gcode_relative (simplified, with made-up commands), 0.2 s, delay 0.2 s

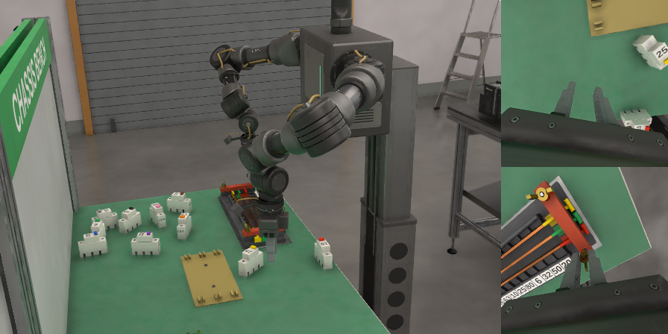R 289 -312 85, 0 0 -100, -28 -96 0, 14. L 351 382 142, 0 0 -100, -30 -95 0, 31. Base. Camera 601 1718 895, -14 -92 -35, -99 17 -4

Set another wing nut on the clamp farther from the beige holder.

T1 G91 G1 X0.0 Y-0.6 Z-5.6 A0.0 B0.0 C0.5 S6.6
